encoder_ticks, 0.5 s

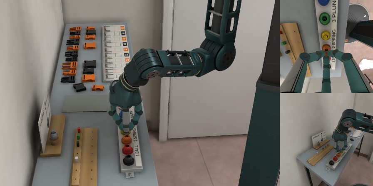R joints -62 -6 112 -35 -86 -121, 271 230 68, 0 0 -100, -100 0 0, 6, tips 0 -12 152, 10 6 152, -9 5 152. Torso joints 769. Base. Camera -186 1033 738, 39 -77 -51, -89 -46 0
1337,1979,3323,1650,1069,669,6,0,-12,152,10,6,152,-9,5,152,769,0,0,2048

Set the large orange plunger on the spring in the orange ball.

1334,1977,3282,1646,1102,697,0,0,-9,151,7,2,150,-6,3,150,769,0,0,2048
